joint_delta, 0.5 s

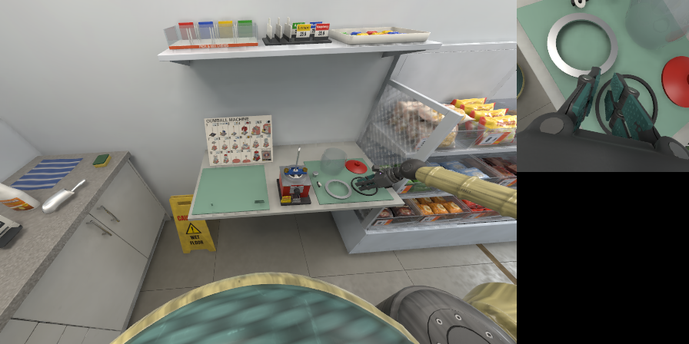R joints 86 98 74 100 110 42 -46, 586 -716 74, 47 31 -83, 56 -83 1, 19. Torso joints 772. Base. Head -14 44. Camera 130 -61 766, 70 -15 -70, -24 -97 -2

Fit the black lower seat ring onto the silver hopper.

R497488475483520476476500 B500500500
